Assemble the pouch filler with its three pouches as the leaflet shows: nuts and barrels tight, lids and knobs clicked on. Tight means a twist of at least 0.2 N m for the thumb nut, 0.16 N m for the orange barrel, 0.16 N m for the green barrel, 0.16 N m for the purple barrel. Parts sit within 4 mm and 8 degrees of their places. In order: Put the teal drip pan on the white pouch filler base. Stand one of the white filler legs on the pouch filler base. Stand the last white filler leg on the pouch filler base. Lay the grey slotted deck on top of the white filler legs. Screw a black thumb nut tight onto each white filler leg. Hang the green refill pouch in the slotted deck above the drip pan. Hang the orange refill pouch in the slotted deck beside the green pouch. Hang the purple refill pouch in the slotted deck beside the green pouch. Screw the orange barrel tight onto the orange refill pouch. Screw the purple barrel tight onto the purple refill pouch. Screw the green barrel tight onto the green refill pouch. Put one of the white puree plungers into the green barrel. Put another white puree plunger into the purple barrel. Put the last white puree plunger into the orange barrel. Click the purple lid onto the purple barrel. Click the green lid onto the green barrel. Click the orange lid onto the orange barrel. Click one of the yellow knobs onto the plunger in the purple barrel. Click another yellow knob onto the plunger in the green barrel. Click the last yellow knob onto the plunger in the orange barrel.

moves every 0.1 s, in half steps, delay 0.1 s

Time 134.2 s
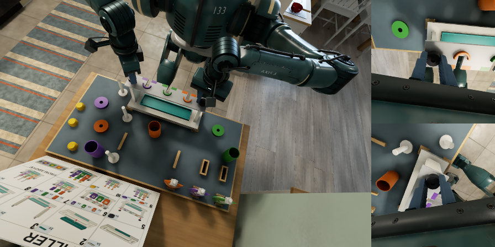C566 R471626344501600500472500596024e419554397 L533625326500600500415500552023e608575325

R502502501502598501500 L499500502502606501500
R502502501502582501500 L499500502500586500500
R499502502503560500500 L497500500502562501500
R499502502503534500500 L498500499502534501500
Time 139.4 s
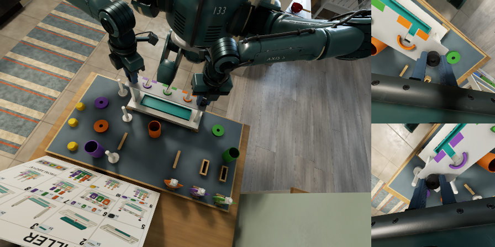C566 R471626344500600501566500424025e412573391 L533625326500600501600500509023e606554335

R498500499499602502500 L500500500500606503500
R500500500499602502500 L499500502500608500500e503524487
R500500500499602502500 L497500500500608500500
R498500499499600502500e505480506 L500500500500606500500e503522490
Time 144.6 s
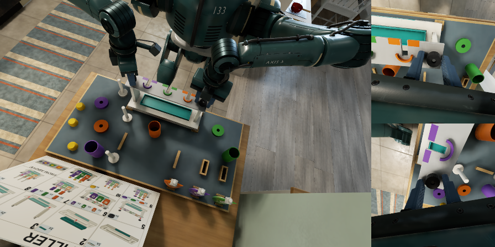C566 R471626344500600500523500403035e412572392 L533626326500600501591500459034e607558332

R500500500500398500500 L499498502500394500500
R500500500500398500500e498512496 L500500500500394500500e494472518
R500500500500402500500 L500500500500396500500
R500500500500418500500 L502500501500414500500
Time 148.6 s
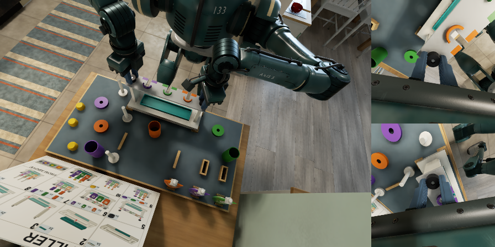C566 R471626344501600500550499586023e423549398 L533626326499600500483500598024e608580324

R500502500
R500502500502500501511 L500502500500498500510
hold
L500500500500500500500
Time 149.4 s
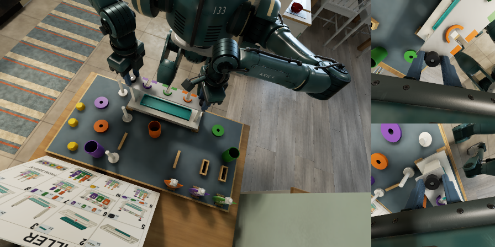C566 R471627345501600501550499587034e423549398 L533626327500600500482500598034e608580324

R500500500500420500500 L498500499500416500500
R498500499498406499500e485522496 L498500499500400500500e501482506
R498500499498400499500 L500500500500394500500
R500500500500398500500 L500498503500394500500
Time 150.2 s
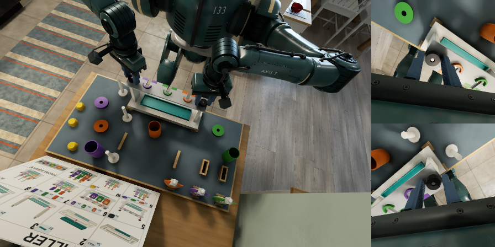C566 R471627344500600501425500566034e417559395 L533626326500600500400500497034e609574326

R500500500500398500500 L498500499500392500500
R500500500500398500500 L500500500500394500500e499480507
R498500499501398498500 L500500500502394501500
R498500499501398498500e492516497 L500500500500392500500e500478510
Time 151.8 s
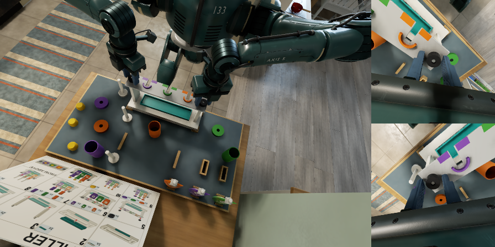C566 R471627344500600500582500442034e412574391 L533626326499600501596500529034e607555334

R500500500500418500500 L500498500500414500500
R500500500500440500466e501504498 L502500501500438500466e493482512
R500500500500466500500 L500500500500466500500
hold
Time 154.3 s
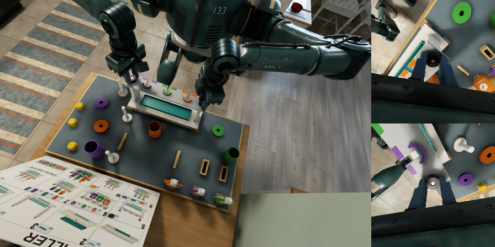C566 R471627345501600501434501425025e414567393 L533626326501600501507501400024e608566329

R498500499499598502500 L500502500499604502500
R498500499499596504500 L500502500499604502500
R498500499500596503500 L500502500500604500500e502518494
R498502499500598503500e511476506 L499502502500604500500
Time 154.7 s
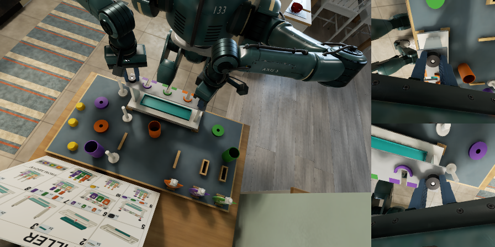C566 R471627345501600501402502480025e415564394 L533626326500600500441501419024e609571327

R497502500500598503500 L499502502499604502500
R497502500500596503500 L499502502499604502500
R497502500500596503500 L499502502500604500500e501514496
R497502500500590503500 L499502502500596500500
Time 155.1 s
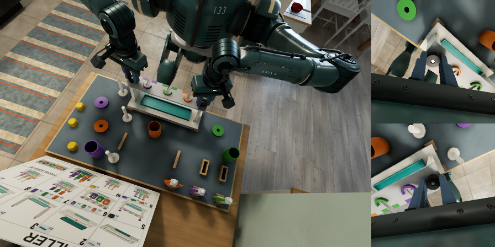C566 R471627344501600501414501552025e416560395 L533626326500600500401500485024e608575325

R497502500500582503500e515476504 L499502502500584500500
R497502500503570502500 L502502501500570500500
R497502500503558502500 L502502501500558500500
R496502502502546501500 L500502503500546500500
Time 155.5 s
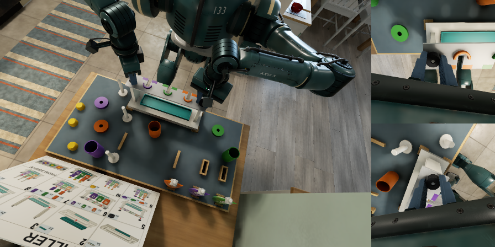C566 R472627344501600500464501593025e419555396 L533626326500600500414500551024e608577324

R497502500502536501500 L502502501500536500500
R499502502502524501500 L500502500500526500500e502498501
R499502502502514501500 L500502500500516500500
R499502502500508500500 L500502500500510500500
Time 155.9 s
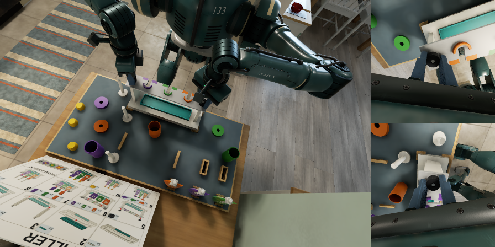C566 R471627344501600501494499600025e420554397 L533626326500600500433499575024e608578324

R500502500500506500500 L502502501500510500500
R500502500500508500500 L502502501500510500500
R500502500500508500500 L500502500500510500500
L500502500500508500500
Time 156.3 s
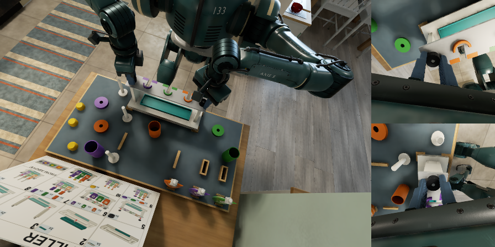C566 R471627344501600500501500600024e420553397 L533626326499600500439499579024e609578324

hold
hold
R502502501502510501500
R502502501502520501500
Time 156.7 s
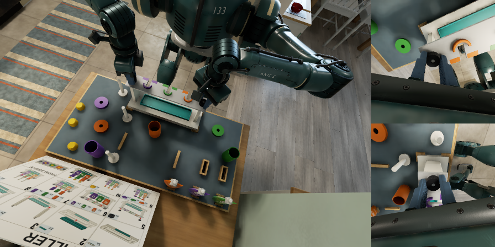C566 R471627344501600500503500600024e420553397 L533626326499600500440500580024e609579324

R500502500500514500500
hold
hold
R500502500500510500500
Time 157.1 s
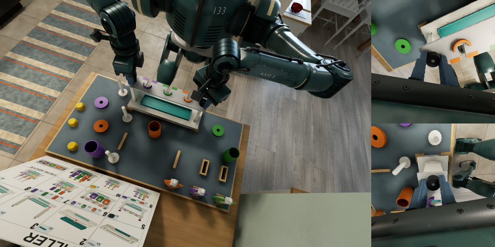C566 R471627344501600500513500599024e421553397 L533626326499600500440499580024e609579324

R500502500500520500500
R500502500502522501500
R500502500502522501500
R500502500500516500500
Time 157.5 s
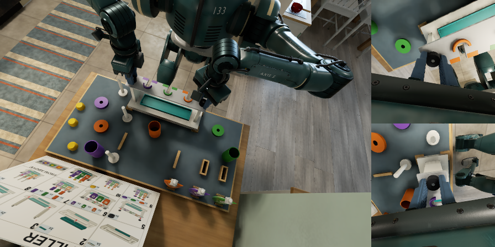C566 R471627344501600500521500598023e421552397 L533626326499600500441499580024e609579324

hold
hold
R500502500501504498511 L500502500500502500510
hold
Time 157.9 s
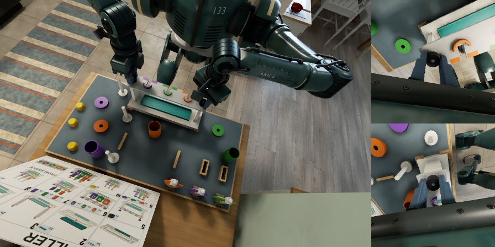C566 R471627344500600500528500596023e421551397 L533626326499600500441499581024e609579324

R500500500500502500500
hold
R500498500 L500498500
R498490499 L501490498
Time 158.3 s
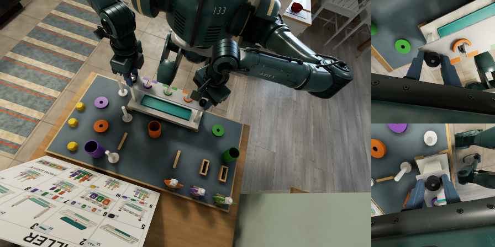C566 R471627345501600501529499596034e421552397 L533627326499600500441500581034e609579324

R498478496500494500500 L501478493500498500500
R494464485500478500500e503492502 L506466472498494503500
R486458472500460500528 L511460447494488508496
R478464457500436500500 L519468416491480511500
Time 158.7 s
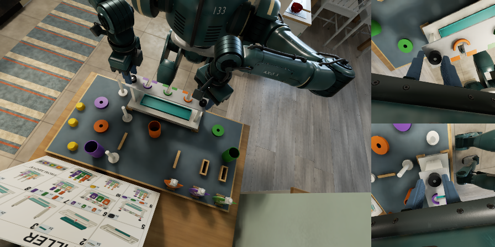C566 R470622343501600501522499598034e422551398 L534622324499600500440499580034e609577325

R469478443500414500500 L526482391487474513500
R465498435500404500500 L530498377485470513500e528510509
R466516433500398500500 L531506369485470513500e522510507
R466526433500396497500 L532510368482470514500e516518502
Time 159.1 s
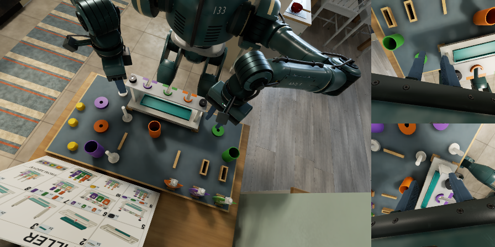C566 R465617333500600501472499596059e421556392 L538617305491599491428499569030e616578327

R464530432498396499500 L532516368480468512500e508518499
R463534433498396499500 L532524371481470511500e498516496
R464534432498396499500 L531530372480470510500
R464534432497398500500e519536456 L529534381481472508500
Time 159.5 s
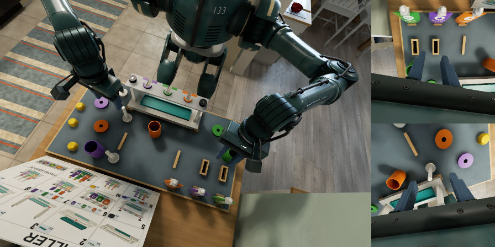C566 R457623318500600501412500547062e422565382 L546620276485596476414499550030e617582327

R464534432497396500500e523534457 L525532396482476506500
R466536433498396499500e527538455 L519526426486482505500
R466540433498398499500 L510518455490490503500
R468538437498404499500 L504508478
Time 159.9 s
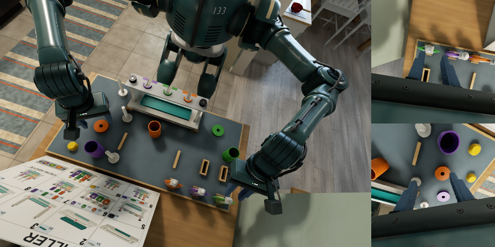C566 R449631301500600501408501461062e427574372 L553628250487591461405500532030e613586324

R472534445497416500500 L501502493497498500500
R481526460497438500500 L498500499
R488516473497462500500
R495506486498482499500
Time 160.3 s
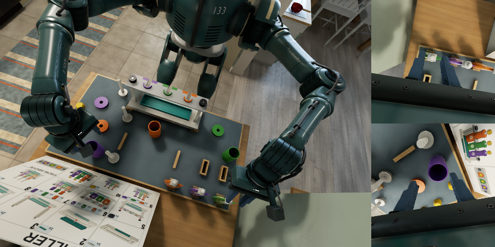C566 R443638290500600501444501417062e436583364 L554629247487590458404500529030e613587324

R498502496500494500500
R500500500
hold
L500502500
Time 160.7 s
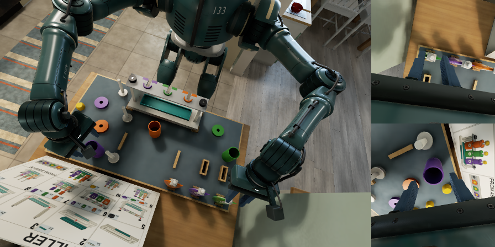C566 R442640288500600501455501411062e438584362 L553629247487590458404500529030e613587324

L500510500500502500500
L499518502
L499522502
L500524500
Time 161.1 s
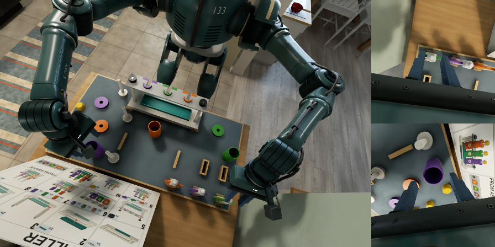C566 R442640288499600501455501411062e437584362 L553630247487590458405500530030e613588324

L500518500
L500512500500500500470
hold
hold
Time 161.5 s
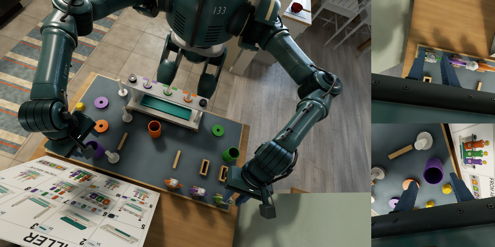C566 R442640288499600501455501411062e437584362 L553635247487590458405500530028e613590324

L500500500
hold
hold
L500498500
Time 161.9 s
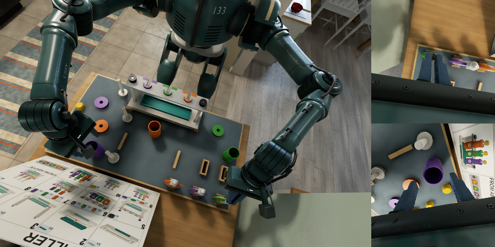C566 R442640288500600501455501411062e437584362 L553635247487590458405500530008e613590324

L500490500
L502478501
L501460511
L502444527
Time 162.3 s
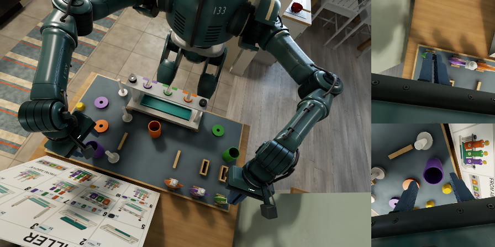C566 R442640288499600501455501411062e437584362 L553633247487590458405500530006e613589324

L507434553
L508432577e545466527
L511434597
L508438610
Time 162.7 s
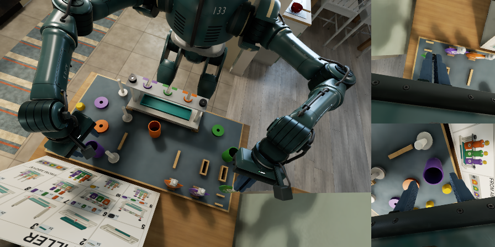C566 R442640288500600501455501411062e437584362 L554621256487590458405500530006e620583328

L506444616
L504448619
L500450621e528474526
L494452622e518470522
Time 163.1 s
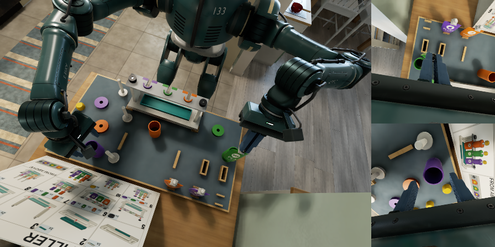C566 R442640288500600501455501411062e438584362 L556606284487589457405500530006e630578335

L487454621e505464516
L481456619
L471460619
L461468619
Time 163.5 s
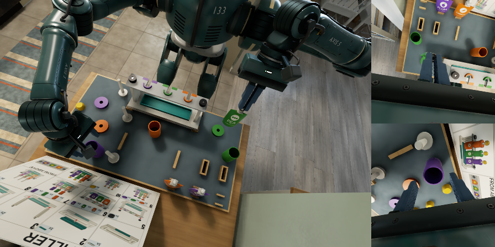C566 R442640288500600501455501411062e437584362 L553595310487590457405501530006e631571339

L448488612e448444495
L437512603502500501500e433444491
L427540588e417454483
L421562573e400464478
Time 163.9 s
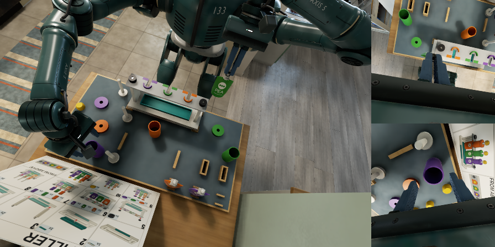C566 R442640288499600501455501411062e437584362 L542592335487590457405501530006e620559338

L415578558e389476477
L411588542e380490478
L409588528e378506481
R500500500 L409582516e385516484
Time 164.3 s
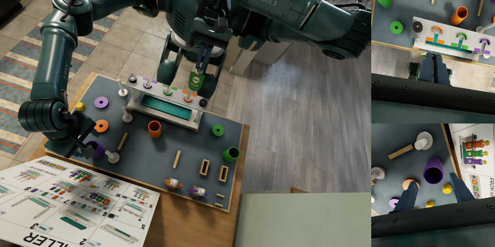C566 R442640288499600501455501411062e437584362 L524609347488590458404501530006e596553333

L420568501e410522488
L437552489e439524491
L462530483e471518492
L481514485
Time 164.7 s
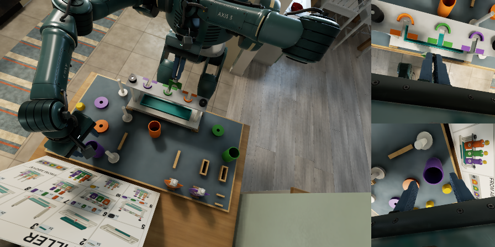C566 R442640288499600501455501411062e437584362 L508623348488590458405501530006e576557330

L492504491
hold
hold
hold
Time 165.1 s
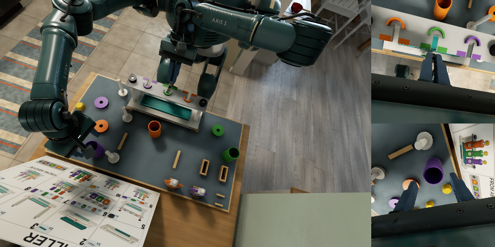C566 R442640288499600501455501411062e437584362 L505625346487590458405500530006e575559330

L501500498
L499500494
L499500492
L499500489
L497500488500498500500
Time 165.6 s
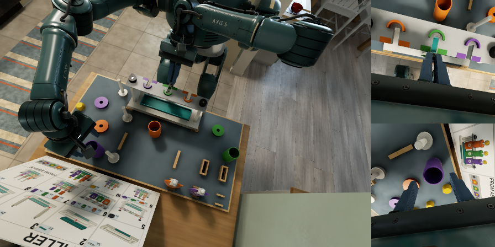C566 R442640288500600501455501411062e437584362 L505625345487590458405500530006e575559329

L496500489
L497500490
L497500490
L496500489
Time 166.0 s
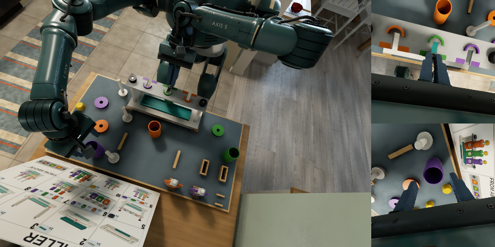C566 R442640288500600501455501411062e437584362 L505625342487590458404500529006e576560329

L496500489
L497500490
L497500490
L496500489
